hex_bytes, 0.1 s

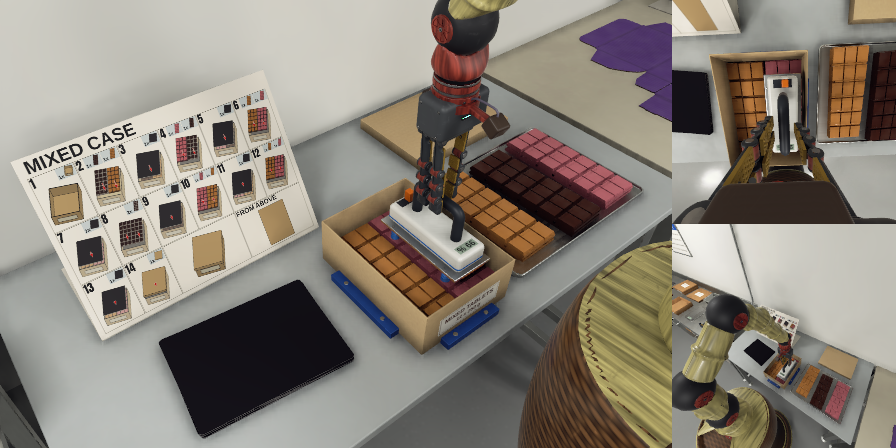R 157 606 708, 1 100 0, 80 0 60, 32. Base. Camera 778, -1 69 72, 100 1 0

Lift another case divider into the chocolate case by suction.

7FB8007FD800800800ECB800800800
